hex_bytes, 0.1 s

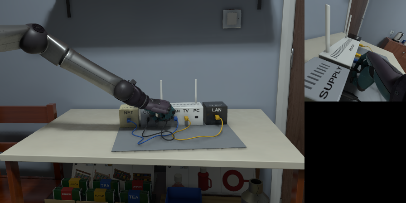R 45 351 1142, 25 90 37, 97 -25 -3, 3, tips 19 33 107, 19 57 108, 7 45 63, -10 43 56, -22 42 51. Base. Camera 386, -1 23 97, 100 3 0

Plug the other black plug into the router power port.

800800800800800800DED7F37CE7FF7F384F7F28007F383F8017E38357FA7E982D800800800
